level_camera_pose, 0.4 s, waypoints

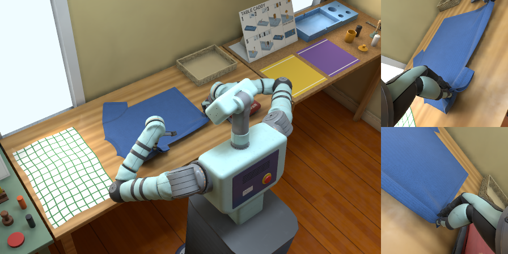R 169 1451 1427, 16 96 -21, -58 27 77, 0, tips 13 31 105, 18 41 105, 4 40 104. L -81 1401 1171, 7 98 -21, 32 -22 -92, 0, tips 11 -33 105, 19 -41 105, 3 -42 106. Base. Camera 1491, 4 73 68, 100 -6 0
R542863607516596479442527577000t500500500i500500500m500500500 L480850543507598479532478408000t500500500i500500500m500500500 B500500500

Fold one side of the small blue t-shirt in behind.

R541862609523592469444539573000t504530484i498480490m501493496 L474848551515595471541468415000t505467483i496521488m501511494
